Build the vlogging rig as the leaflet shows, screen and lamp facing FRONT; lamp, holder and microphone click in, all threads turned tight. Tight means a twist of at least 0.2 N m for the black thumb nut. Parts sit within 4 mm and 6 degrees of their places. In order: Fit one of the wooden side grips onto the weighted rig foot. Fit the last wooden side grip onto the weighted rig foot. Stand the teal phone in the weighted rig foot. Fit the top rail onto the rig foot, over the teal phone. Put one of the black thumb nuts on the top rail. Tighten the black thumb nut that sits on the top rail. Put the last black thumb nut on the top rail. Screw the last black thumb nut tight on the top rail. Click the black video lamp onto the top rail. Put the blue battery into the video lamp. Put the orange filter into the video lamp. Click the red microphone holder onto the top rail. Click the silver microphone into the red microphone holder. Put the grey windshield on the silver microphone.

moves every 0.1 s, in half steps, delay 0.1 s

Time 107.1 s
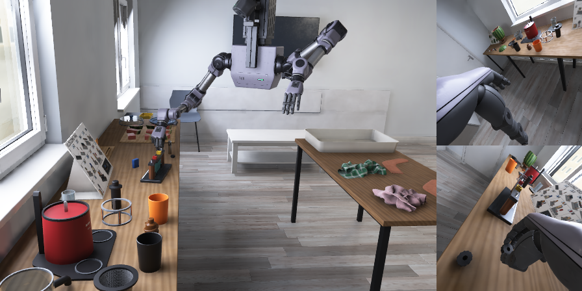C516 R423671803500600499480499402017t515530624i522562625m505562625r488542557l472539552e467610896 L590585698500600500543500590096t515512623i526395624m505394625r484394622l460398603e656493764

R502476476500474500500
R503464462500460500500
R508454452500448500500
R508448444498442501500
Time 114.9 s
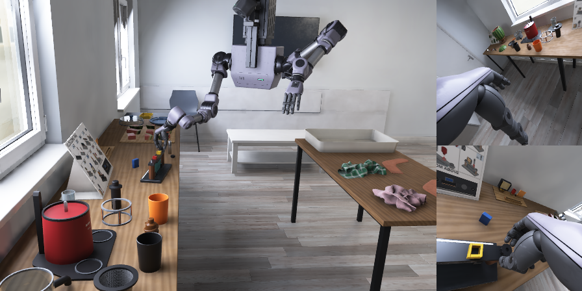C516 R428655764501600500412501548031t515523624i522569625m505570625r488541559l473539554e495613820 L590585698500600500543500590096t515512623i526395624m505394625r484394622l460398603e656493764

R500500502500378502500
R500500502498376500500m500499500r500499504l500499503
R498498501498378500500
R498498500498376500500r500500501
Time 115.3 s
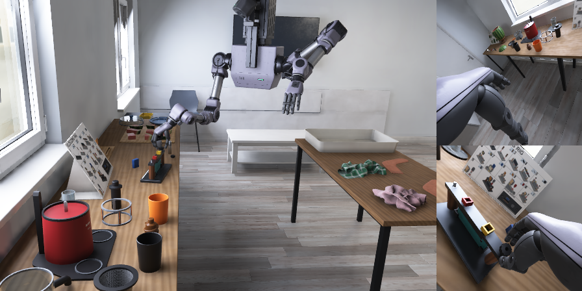C516 R428655765501600501407501464032t515523624i523570625m505570625r489540565l473538559e496623839 L590585698500600500543500590096t515512623i526395624m505394625r484394622l460398603e656493764

R500498498498376500500
R500498500498376500500
R498498501498376500500
R498498500499378498500
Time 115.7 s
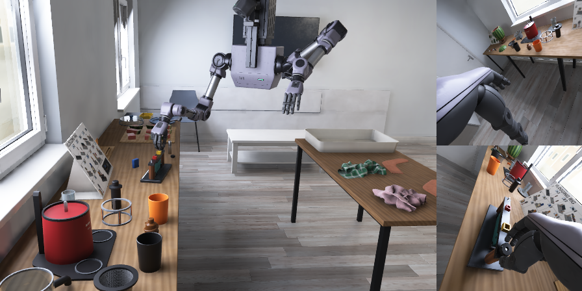C516 R428655765499600501480501402031t515523624i523570625m505569625r489540566l473538559e475619853 L590585698500600500543500590096t515512623i526395624m505394625r484394622l460398603e656493764

R499496498499378498500
R498496500499376496500
R498496500499376496500
R499496498499386498500
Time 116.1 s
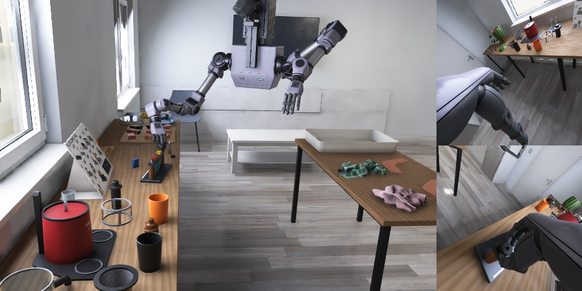C516 R428655765499600501563501422031t515523624i523570625m505569625r489540566l473538559e462607839 L590585698500600500543500590096t515512623i526395624m505394625r484394622l460398603e656493763

R500500498499406498500
R500504498500420498500
R500504500502434499500
R502500499502456500500
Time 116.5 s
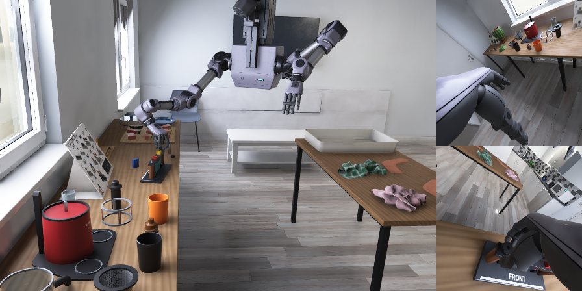C516 R427656765500600499597500476031t515523624i523570625m505569625r489540566l473538559e460592818 L590585698500600500543500590096t515512623i526395624m505394625r484394622l460398603e656493763

R502498499502480500500
R501500502
hold
hold
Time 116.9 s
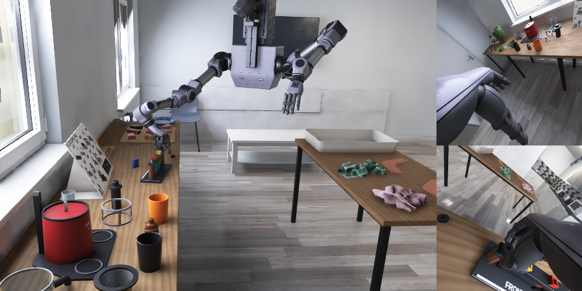C516 R428656765500600500600500490031t515523624i523570625m505569625r489540566l473538559e461588814 L590585698500600500543500590096t515512623i526395624m505394625r484394622l460398603e656493763

R500500498500502500500t500502500i500499500m500499500
R500500498500504500500t500505500i500495500m500495500
R500500500500506500500t500505500
R500500502500514500500t500505500i500495500m500495500
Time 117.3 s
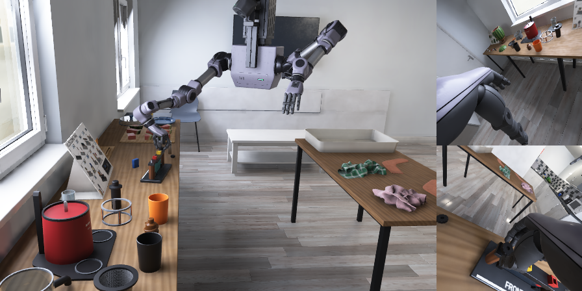C516 R428656765500600500599500488026t515526624i522567625m505567625r489540566l473538559e461589815 L590585698500600500543500590096t515512623i526395624m505394625r484394622l460398603e656493763

R498500501500542500500t500505500i500499500m500495500
R498502501500570500500m500500499
R500502502500588500500t500503499i500497499m500499499
R501500502498602500500t501506498i499493498m500496498r500500498l500500498
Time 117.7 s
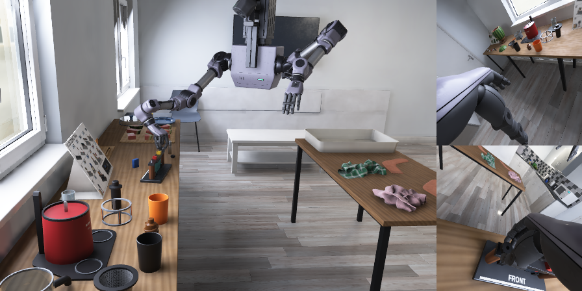C516 R428656765499600501589501454021t514530625i522567626m505565626r489540566l473538559e461603831 L590585698500600500543500590096t515512623i526395624m505394625r484394622l460398603e656493764

R501500502498616500500t502511497i499491498m500492498r500500497
R502500500498620500500t502511497l500500497
R502500500498624500500t503512497r500500497
R502500500498622500500r500500497l500500498
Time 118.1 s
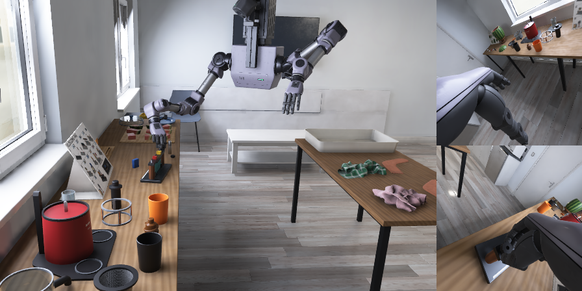C516 R428656765500600501527501404018t514530624i522565625m505563625r489540563l473538557e470616852 L590585698500600500543500590096t515512623i526395624m505394625r484394622l460398603e656493764

R502500500498622501500m500495498l500500498
R500500498500624502500r500500497l500500498
R500500498500624502500
R500500498500622502500t502512496r500501497l500501498
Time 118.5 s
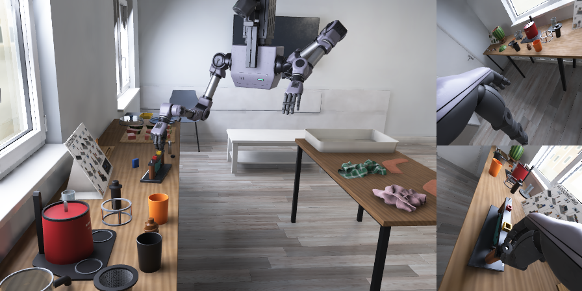C516 R428656765501600500443501418018t515530624i522565625m505562625r489540560l473538554e488624849 L590585698500600500543500590096t515512623i526395624m505394625r484394622l460398603e656493763

R500500498501624502500
R499500496501622502500
R499500496501624502500r500501498l500501498
R499500498502624500500
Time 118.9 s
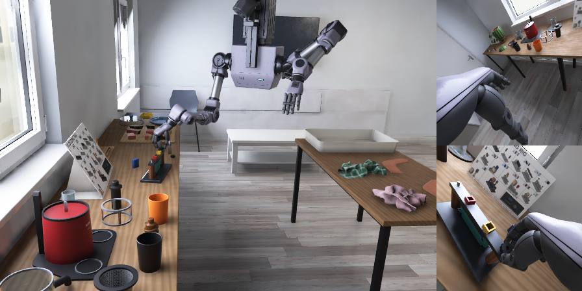C516 R428656765501600499400501492018t515529624i522564625m505562625r488541557l473539553e498620832 L590585698500600500543500590096t515512623i526395624m505394625r484394622l460398603e656493763

R499498498502622500500
R497498497504620501500
R497498497504618501500
R497498497502608500500
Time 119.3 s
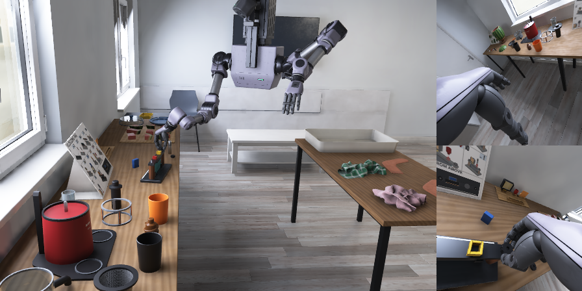C516 R428656765501600499429501571018t514529624i522564625m505562625r488542556l472539551e490606812 L590585698500600500543500590096t515512623i526395624m505394625r484394622l460398603e656493763

R496498499502600500500
R496498499502572500500
R496496501500536500500t505513497m500496499r500501500l500501500
R496498501500510500500
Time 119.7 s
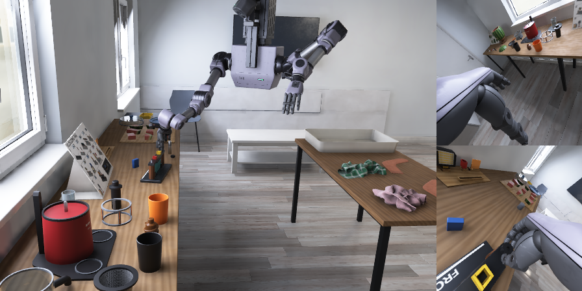C516 R428656764500600500483500599019t513530624i522564625m505563625r488542556l472539551e481589801 L590585698500600500543500590096t515512623i526395624m505394625r484394622l460398603e656493763

hold
hold
R496498501
R496498501500498500500t502506498i500497499m500498499
